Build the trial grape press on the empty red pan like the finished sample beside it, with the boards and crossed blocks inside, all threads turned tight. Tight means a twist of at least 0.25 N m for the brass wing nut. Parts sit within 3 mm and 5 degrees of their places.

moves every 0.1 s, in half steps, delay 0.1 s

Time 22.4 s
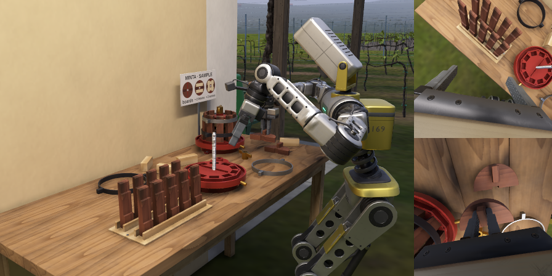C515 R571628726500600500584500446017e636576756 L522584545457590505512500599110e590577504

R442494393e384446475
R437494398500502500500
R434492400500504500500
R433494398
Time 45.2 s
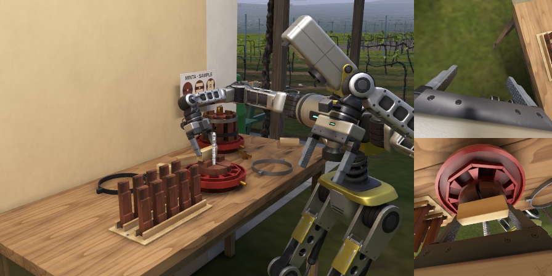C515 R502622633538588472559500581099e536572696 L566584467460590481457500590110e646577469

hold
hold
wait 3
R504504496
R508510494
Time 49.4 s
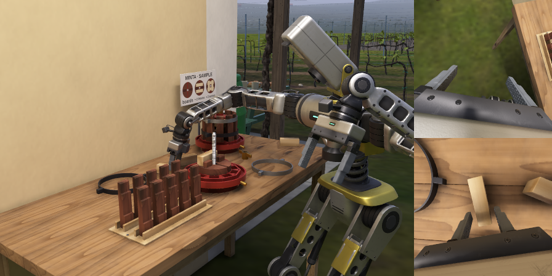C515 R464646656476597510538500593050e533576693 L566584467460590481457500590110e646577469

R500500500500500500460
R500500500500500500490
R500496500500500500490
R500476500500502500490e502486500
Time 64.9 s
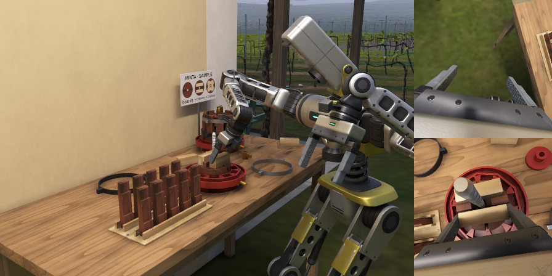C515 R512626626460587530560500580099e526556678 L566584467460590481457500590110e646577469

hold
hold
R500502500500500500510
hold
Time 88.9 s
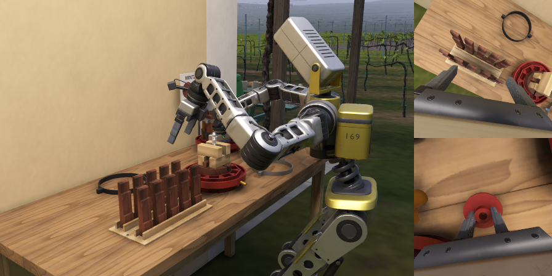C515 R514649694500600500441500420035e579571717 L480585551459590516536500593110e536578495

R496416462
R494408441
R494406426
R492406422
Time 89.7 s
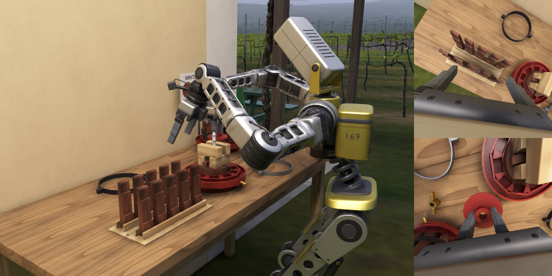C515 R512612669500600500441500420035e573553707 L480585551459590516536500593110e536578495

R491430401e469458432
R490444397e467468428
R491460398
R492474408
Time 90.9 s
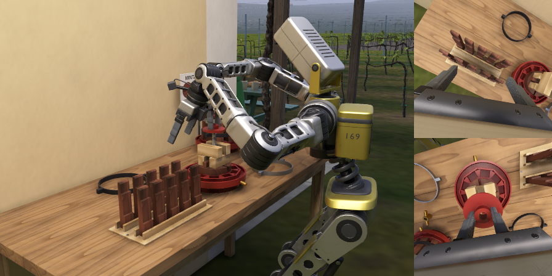C515 R508596629500600500441500420035e560544678 L480585551459590516536500593110e537577495

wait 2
R500500500
R500506500
R501514499
R503520500
R501532501
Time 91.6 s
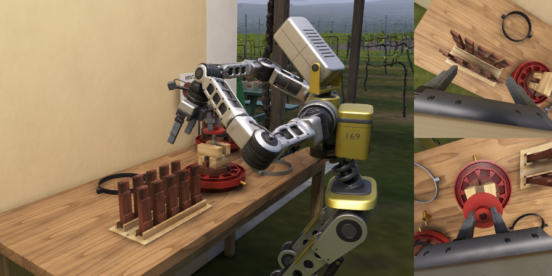C515 R508597629500600500441500420035e560545679 L480585551459590516536500593110e537577495

R500540500
R500538500
R500532500
R500522500
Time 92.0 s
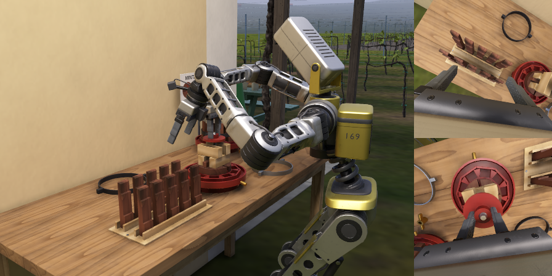C515 R508606629500600500441500420035e559548680 L480585551459590516536500593110e537577495

R500514500
hold
hold
E502501
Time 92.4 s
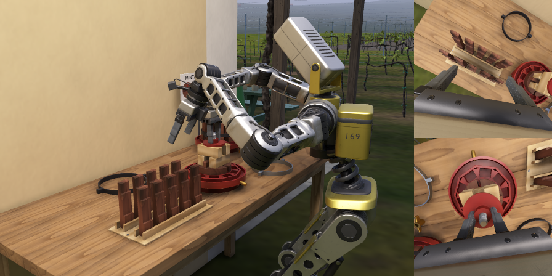C515 R508609629500600500441500420035e558550680 L480584551459590516536500593110e537577495

E519501
E548501
E581501
E602501
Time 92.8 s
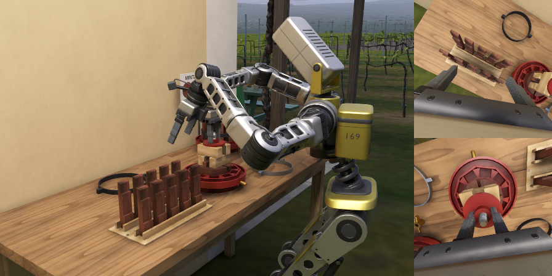C515 R508609629500600500441500420035e558550680 L480585551459590516536500593110e537577495

E606501
E589501
E556501
hold
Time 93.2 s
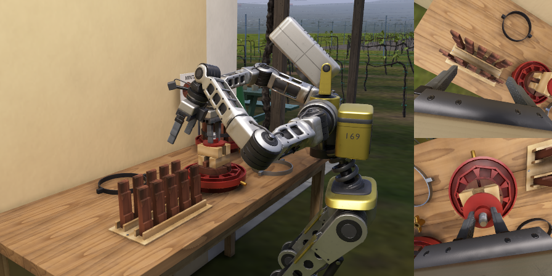C515 R508609629500600500441500420035e558550680 L480585551459590516536500593110e537577495

hold
hold
hold
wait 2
R502502500500500500513 L503510506499484494460
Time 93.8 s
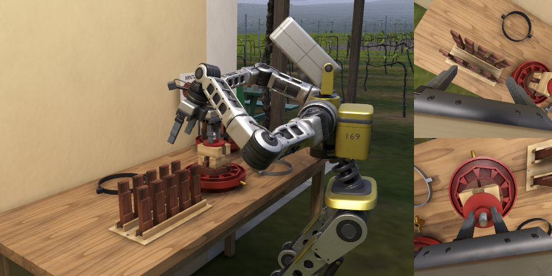C515 R508609629500600500441500420035e558550680 L480585551459590516536500593110e537577495

R502498500 L509520515498466488460
R500480500e500498498 L515532524497450482460e467494529
R500458502500502498500e507482497 L518542529498436478460e467480531
R512442510497512496500e517468505 L521546535501426473500e468472533
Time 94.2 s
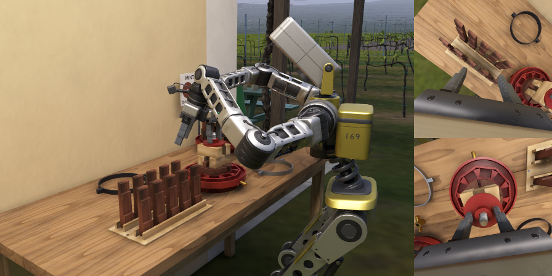C515 R508608629500600500441500420048e558550680 L482589554464593506514499599068e532577499

R529436521495526495500 L524548538505422473500e472468534
R552438539493540493500 L524546538507422474500e479472527
R572446555490552492500 L523544536512426477500e484486521
R584458565488556492500 L519542533515434481500e489502514
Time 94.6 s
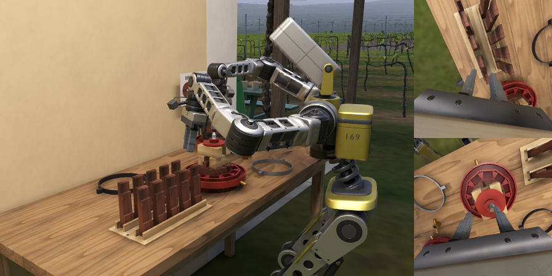C515 R514595634503600496427500432048e564542686 L486599562484598493458500591030e526571506

R589472568488558492500 L516540530513442483500e492510510
R591482570486558492500 L510538520510456488500
R591492572487558494500 L507534513507472495500
R591500572487558496500 L503520506506486497500
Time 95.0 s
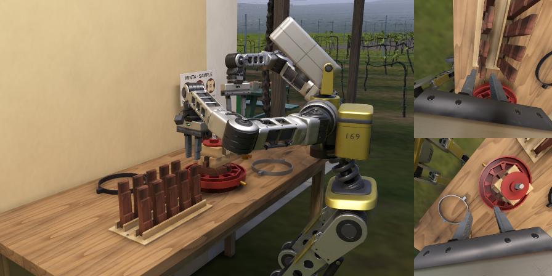C515 R533588648504599485405499469048e583539706 L490608568499600498423501564030e524572509

R591502570485558497500
R587502571485558499500 L500500500
R580504568486554501500
R564504555490544500500
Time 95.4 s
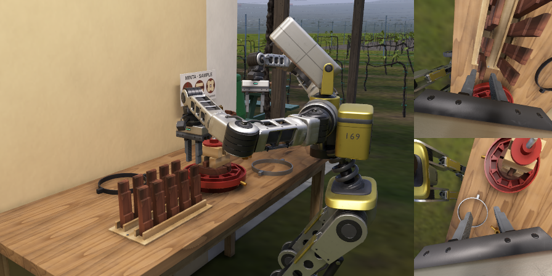C515 R552587664496597474401499513048e610545723 L490610569500600500419500559030e524573508

R544504538494530499500
R522502518498516498500
hold
R500500500500500500500
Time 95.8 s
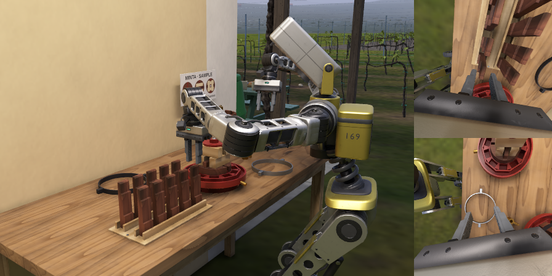C515 R563588672488595471407500537048e626555728 L490610569500600500420500559030e524573508

hold
L500500500
L500504500
L502518500
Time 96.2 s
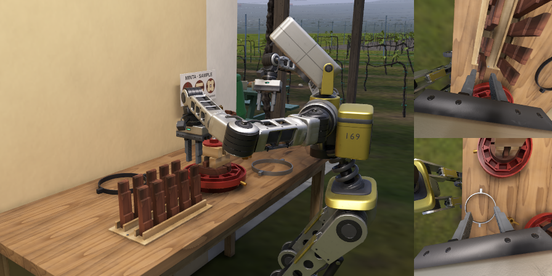C515 R563588672488595471407500537048e626555728 L490610569500600500420500560030e524573508

L504532499
L502538502498502502500
L500536500
L500524500500500500500
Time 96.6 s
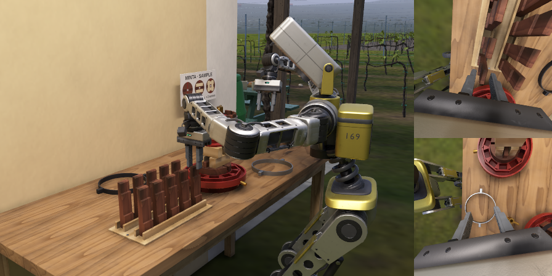C515 R563588672488595471407500537048e626555728 L491616569500600500420500560030e525575507

L500512500500498500470
L500504500500500500500
L500500500
hold
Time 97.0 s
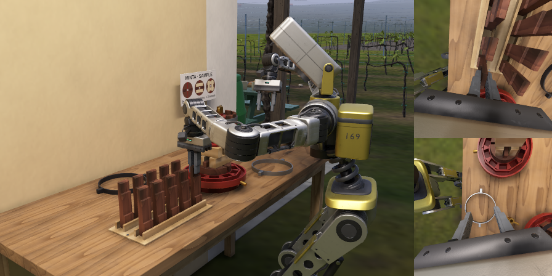C515 R563588672488595471407500537048e626555728 L491620569499600499420500560011e525576507

L500496500
L500478500
L500454502500498500500
L510440510500492500500
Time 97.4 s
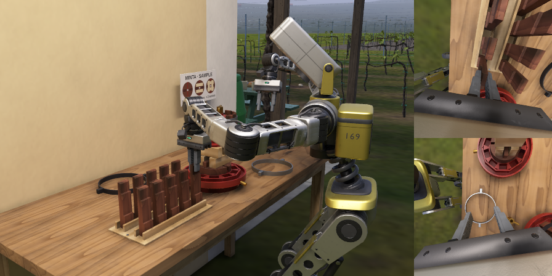C515 R563588672488595471407500537048e626555728 L491616569500600499420500560011e525576507

L527438523500484500500
L552452545500470500500
L576468567502458500500e480478532
L588476577500452500500e475474541
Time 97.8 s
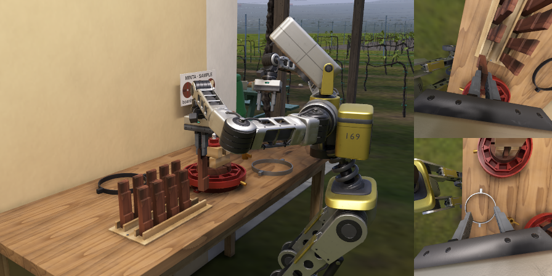C515 R563588672488595471407500537048e626555728 L499605576500600499411500545011e522572511

L591478580500450500500e475456552
L593480582502448498500e477450559
L593480582502448498500e476454574
L590480584502448498500e478454588
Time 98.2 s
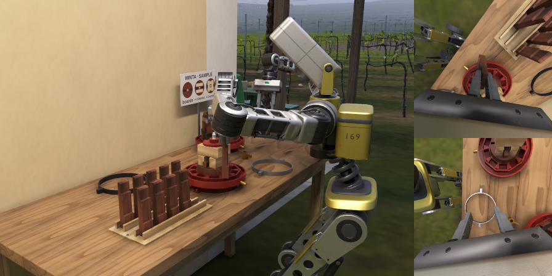C515 R563588672488595471407500537048e626555728 L519600594500600499400500509011e517563522

L587480589502450500500
L578484595500450500500
L563488604500448498500
L536496613502448498500
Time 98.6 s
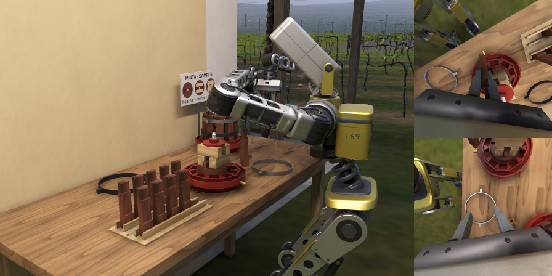C515 R563588672488595471407500537048e626555728 L537596614500600499404499472011e513553544

L509504619502450500500
L479512612502450500500
L457518602502452500500
L449520583502460500500
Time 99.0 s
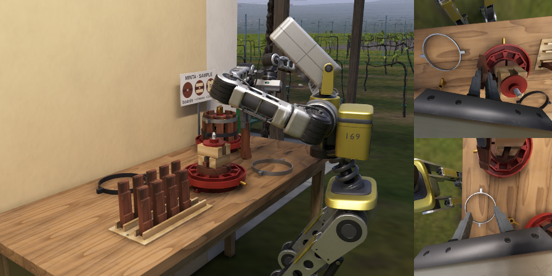C515 R563588672488595471407500537048e626555728 L537598638501600499421500438011e516549568

L449518565502468502500
L458514547502474502500
L468510533502482502500
L479506518500490502500
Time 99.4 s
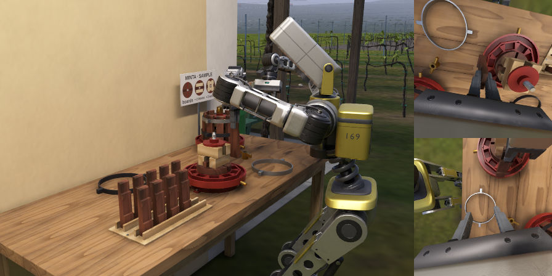C515 R563588672488595471407500537048e626555728 L528601651501600499437500422011e519551579

L489504508500494500500
L494502503
hold
hold
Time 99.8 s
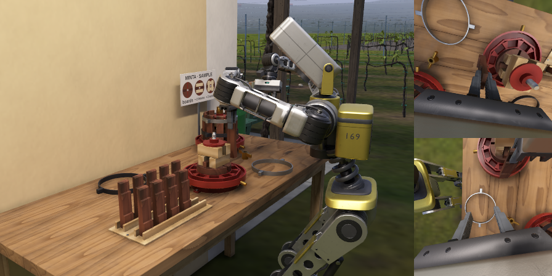C515 R563588672488595471407500537048e626555728 L526602653500600500440500420011e519552582

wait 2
L488506480
L474512460
L471512457
L475510466
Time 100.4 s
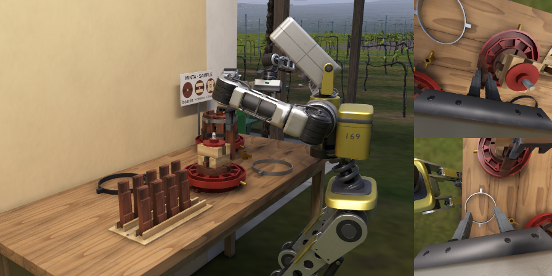C515 R563588672488595471407500537048e626555728 L523603649500600500440500420011e517552577

L484510479
L492510489
L499516496
L500524498
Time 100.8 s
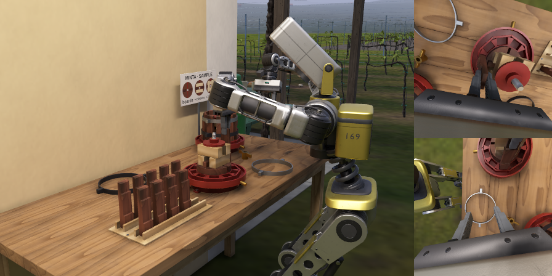C515 R563588672488595471407500537048e626555728 L519606644500600500440500420011e515554572

L498526498
L498524498
L500516500
hold
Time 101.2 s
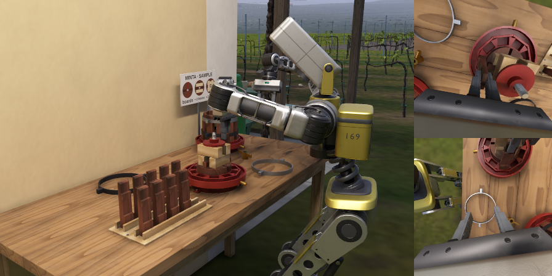C515 R563588672488595471407500537048e626555728 L519611643501600500440500420011e514556571

L500500500
hold
L500500500500500500512
hold
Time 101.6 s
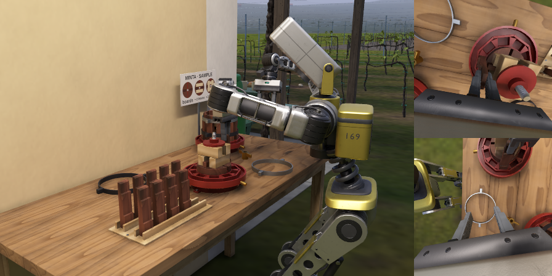C515 R563588672488595471407500537048e626555728 L519612643501600500440500420014e514557572

hold
hold
L500498500
L500480500
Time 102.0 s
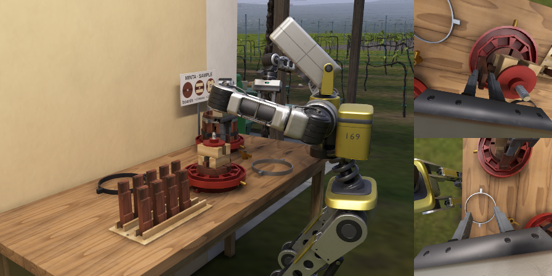C515 R563588672488595471407500537048e626555728 L519612643501600500440500420023e514557572

L500458498500502500500
L497442493500506500500
L487438484500516500500
L467450457500534500500
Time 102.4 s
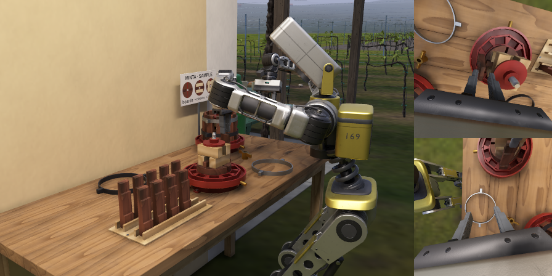C515 R563588672488595471407500537048e626555728 L518602642501600500437500422023e515553571

L447468429500552500500
L434482411500562500500e488504419
L431490405500566500507
L431496405498566502500
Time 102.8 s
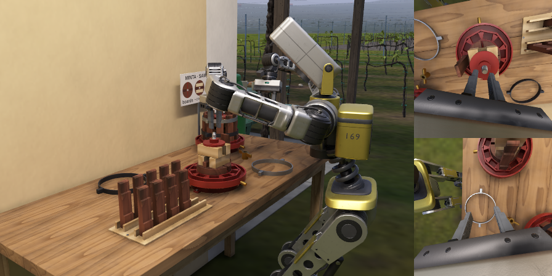C515 R563588672488595471407500537048e626555728 L506595626501600500412500452024e513552558

L429504406498566502500
L429514408500568500500
L431524407500568500500
L433530407500566500500
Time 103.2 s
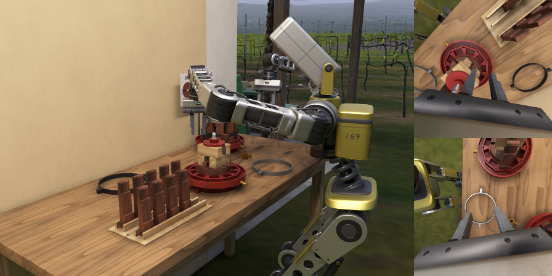C515 R563588672488595471407500537048e626555728 L491597606500600500400500501030e513557541

L434534411498566500500
L439534418498562502500
L447534429500554502500
L464536450500540500500
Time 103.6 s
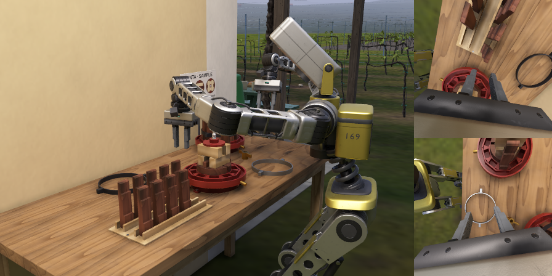C515 R563588672488595471407500537048e626555728 L477604587500600500411500546030e514564528

L479536474498526500500
L490524490
hold
L502500500500500500500
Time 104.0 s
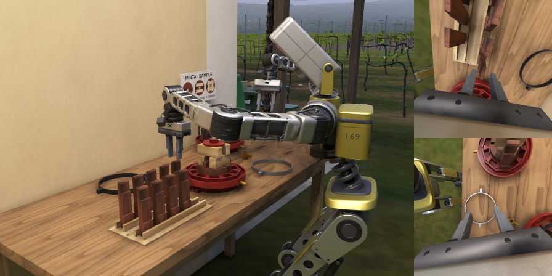C515 R563588672488595471407500537048e626555728 L473611581500600500420500560030e515568524

hold
L500500500
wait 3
L500516502
L503532504502498500500e501504496
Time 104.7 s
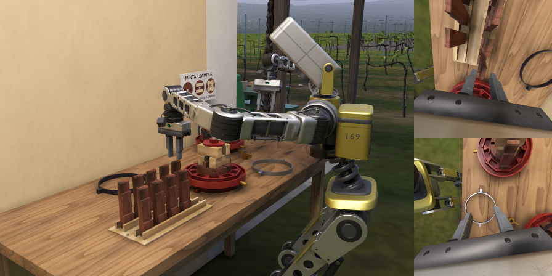C515 R563588672488595471407500537048e626555728 L473611581500600500420500560030e515568524

L502540502
L500536500
L500526500
L500510500500500500470
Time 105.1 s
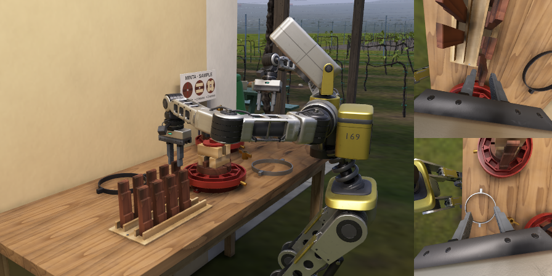C515 R563588672488595471407500537048e626555728 L474618582500600500419500559030e516570523

hold
hold
hold
L500496500
L500478502
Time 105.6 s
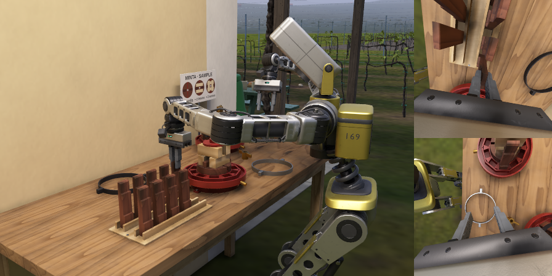C515 R563588672488595471407500537048e626555728 L474619582500600500419500559011e516570523

L501454504500498500500
L501440516500488500500
L503440536500472500500
L505454570500450500500
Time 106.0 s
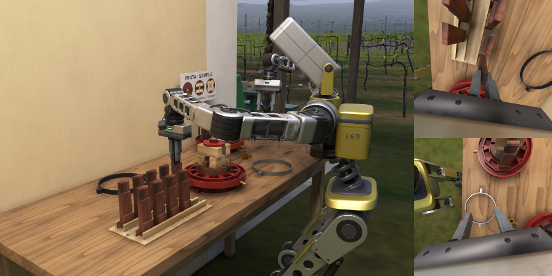C515 R563588672488595471407500537048e626555728 L474611583500600501417500556011e515567525

L508470602500434500500
L509480619500426500500
L510482622500422500500
L510484622500420500500
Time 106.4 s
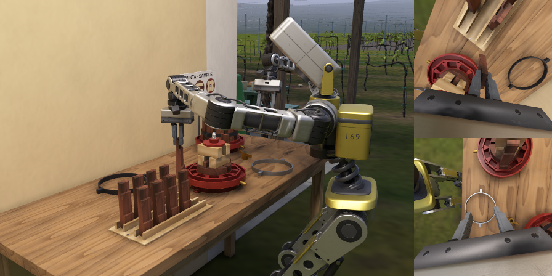C515 R563588672488595471407500537048e626555728 L475603603500600500401500513011e511562542

L510484624500420500500
L516482623500420502500
L525482619500420502500
L542480612500420500500
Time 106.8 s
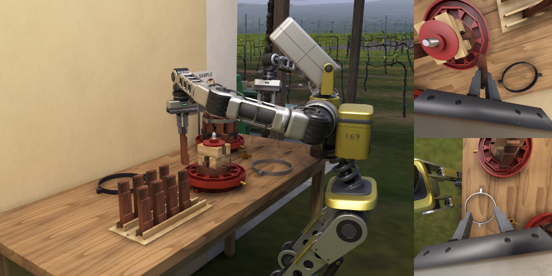C515 R563588672488595471407500537048e626555728 L478600630500600500411500455011e513559569

L561482602500420500500
L583484580500424502500
L594488555502428502500
L588500536502436500500
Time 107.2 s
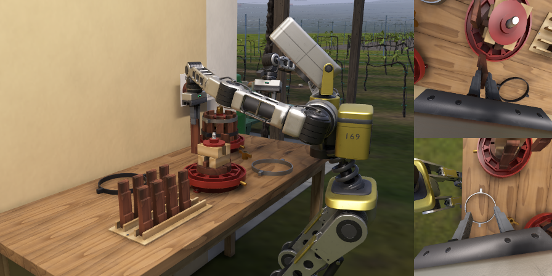C515 R563588672488595471407500537048e626555728 L491596652500600499452499412011e521556589

L572514525500446498500
L546526516500460498500
L522530508500470498500e497506496
L509522502500482500500e497502496
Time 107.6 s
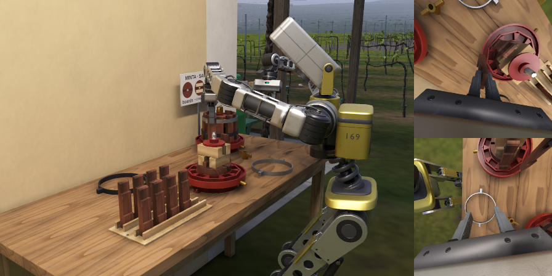C515 R563588672488595471407500537048e626555728 L506598659500600500490500401011e522556589

L504512501500492500500e499502494
hold
hold
hold
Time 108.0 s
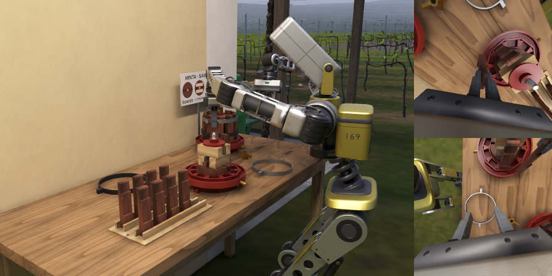C515 R563588672488595471407500537048e626555728 L508602659500600500499500400011e521556589

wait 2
L499508476500498500500
L501514453
L500514449
L500510459
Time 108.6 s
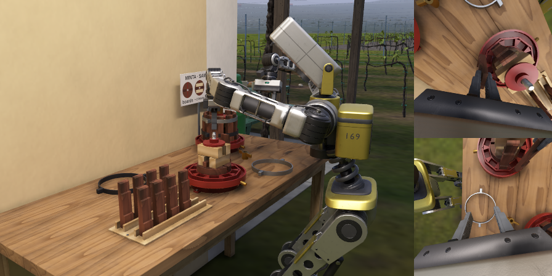C515 R563588672488595471407500537048e626555728 L508603654500600500500500400011e518556583

L501508475
L500510488
L499516496
L500524498
